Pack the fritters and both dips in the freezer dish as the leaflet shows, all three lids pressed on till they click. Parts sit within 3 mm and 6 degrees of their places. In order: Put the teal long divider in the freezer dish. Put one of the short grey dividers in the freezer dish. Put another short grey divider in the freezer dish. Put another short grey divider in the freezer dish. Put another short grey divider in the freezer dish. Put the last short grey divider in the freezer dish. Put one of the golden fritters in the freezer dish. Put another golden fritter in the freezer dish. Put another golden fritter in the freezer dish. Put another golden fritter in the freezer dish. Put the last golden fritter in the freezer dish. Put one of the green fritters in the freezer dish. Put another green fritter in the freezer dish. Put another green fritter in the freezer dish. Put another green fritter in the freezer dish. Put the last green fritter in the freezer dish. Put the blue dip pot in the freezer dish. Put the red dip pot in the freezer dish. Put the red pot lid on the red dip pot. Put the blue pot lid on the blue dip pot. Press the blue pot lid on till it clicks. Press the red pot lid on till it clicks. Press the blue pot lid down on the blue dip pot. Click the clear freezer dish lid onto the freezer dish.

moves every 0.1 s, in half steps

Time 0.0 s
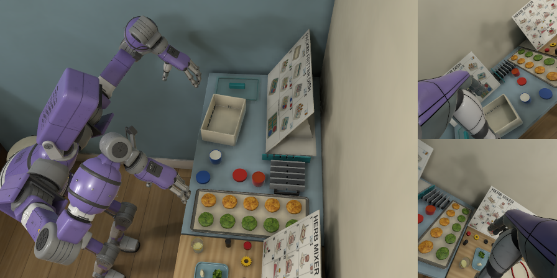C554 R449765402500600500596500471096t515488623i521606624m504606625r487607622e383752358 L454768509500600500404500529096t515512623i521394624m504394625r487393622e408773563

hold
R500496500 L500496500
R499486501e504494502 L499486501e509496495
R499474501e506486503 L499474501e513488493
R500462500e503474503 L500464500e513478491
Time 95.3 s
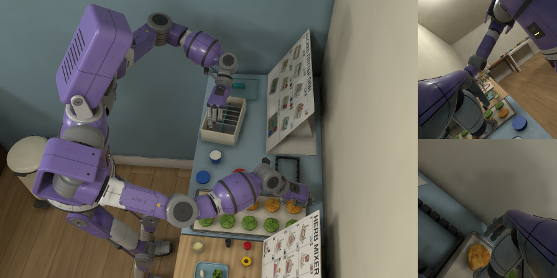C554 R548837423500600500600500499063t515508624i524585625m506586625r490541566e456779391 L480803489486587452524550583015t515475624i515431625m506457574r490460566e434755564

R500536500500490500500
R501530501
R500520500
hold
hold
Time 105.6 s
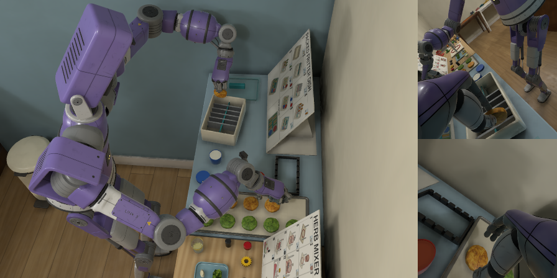C554 R528832426500600502599501487063t515508625i524586626m506586626r490540566e446789380 L486814541500600502528498596002t515467624i516443626m506456569r490459561e427749569

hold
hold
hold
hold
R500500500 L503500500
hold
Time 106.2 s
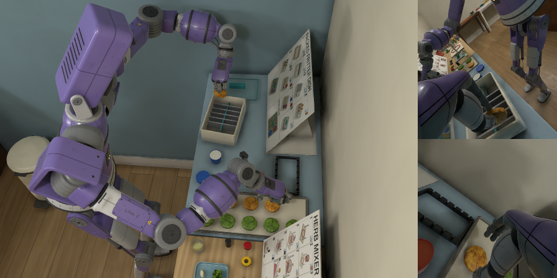C554 R529832426500600500599500488063t515508625i524586626m506586626r490540566e446789380 L487814541500600502528498596002t515467624i516443626m506456569r490459561e427749568

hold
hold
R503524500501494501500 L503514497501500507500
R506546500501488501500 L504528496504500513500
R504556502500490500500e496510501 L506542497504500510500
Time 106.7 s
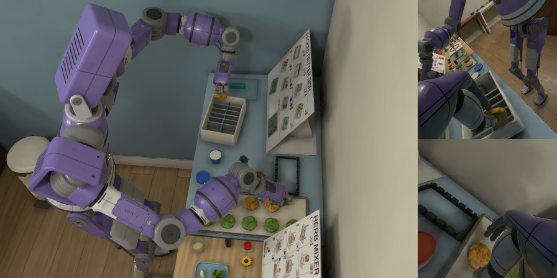C554 R529838426499600500600501493063t515508625i524586626m506586626r490540566e446790380 L487818540495600503528499596002t515467624i516443626m506456569r490459561e430750567

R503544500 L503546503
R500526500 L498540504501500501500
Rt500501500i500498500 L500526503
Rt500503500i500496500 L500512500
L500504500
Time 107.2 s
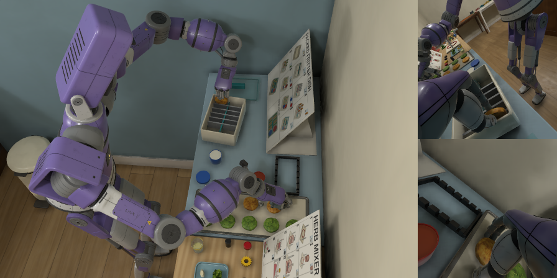C554 R529843426500600500600500493060t515509625i524583626m506586626r490540566e445791381 L487825541493600504528498596002t515467624i516443626m506456569r490459561e433753565

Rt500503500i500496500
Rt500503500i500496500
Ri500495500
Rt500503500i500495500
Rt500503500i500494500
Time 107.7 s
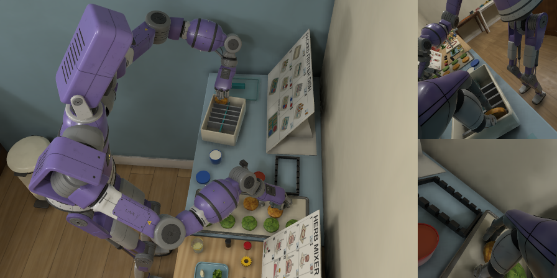C554 R529843426500600500600500493053t515513625i524576626m506586626r490540566e445791381 L487825541494600504528498596002t515467624i516443626m506456569r490459561e433753565

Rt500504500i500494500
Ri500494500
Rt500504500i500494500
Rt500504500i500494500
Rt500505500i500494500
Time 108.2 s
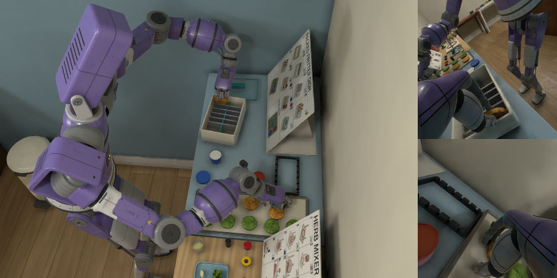C554 R529843426500600500600500493043t515518625i524566626m506586626r490540566e445791381 L487825541494600504528498596002t515467624i516443626m506456569r490459561e432753565

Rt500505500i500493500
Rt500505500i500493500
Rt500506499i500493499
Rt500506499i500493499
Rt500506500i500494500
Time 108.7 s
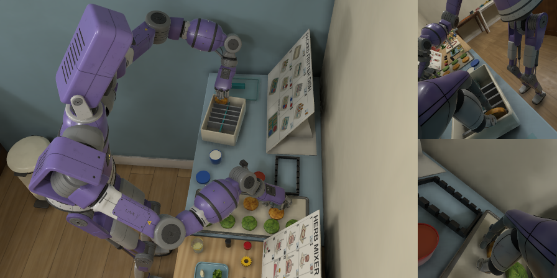C554 R529843426500600500600500493030t515526624i524555625m506586626r490540566e445791381 L487825541494600504528498596002t515467624i516443626m506456569r490459561e432753565

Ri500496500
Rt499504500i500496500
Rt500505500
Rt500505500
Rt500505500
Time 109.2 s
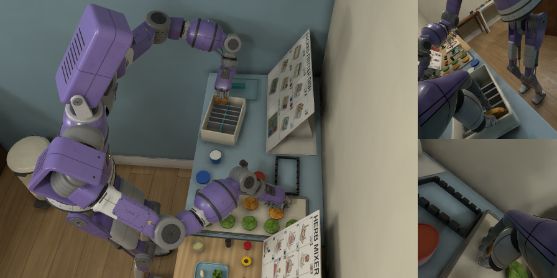C554 R529843426500600500600500493022t515532625i524551626m506586626r490540566e445791381 L487825541494600504528498596002t515467624i516443626m506456569r490459561e432753565

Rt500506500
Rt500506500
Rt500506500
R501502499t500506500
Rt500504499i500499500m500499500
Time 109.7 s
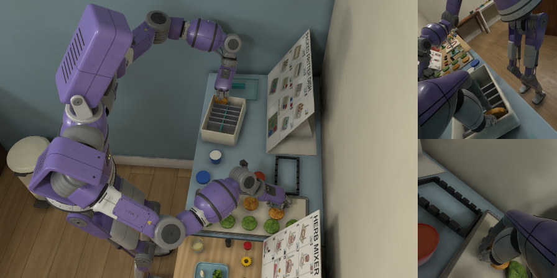C554 R529843426500600500600500493015t515539625i524551626m506586626r490540566e445791381 L487825541494600504528498596002t515467624i516443626m506456569r490459561e432753565

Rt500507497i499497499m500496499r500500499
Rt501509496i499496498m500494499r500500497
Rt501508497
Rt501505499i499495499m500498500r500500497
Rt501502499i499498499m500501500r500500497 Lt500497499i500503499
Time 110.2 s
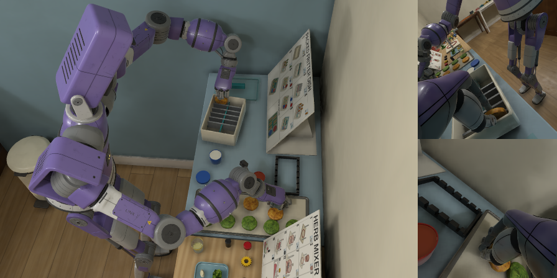C554 R529843426500600500600500493008t515543624i524550625m506581625r490540562e445791381 L487825541494600504528498596002t515467624i516443626m506456569r490459561e432753565

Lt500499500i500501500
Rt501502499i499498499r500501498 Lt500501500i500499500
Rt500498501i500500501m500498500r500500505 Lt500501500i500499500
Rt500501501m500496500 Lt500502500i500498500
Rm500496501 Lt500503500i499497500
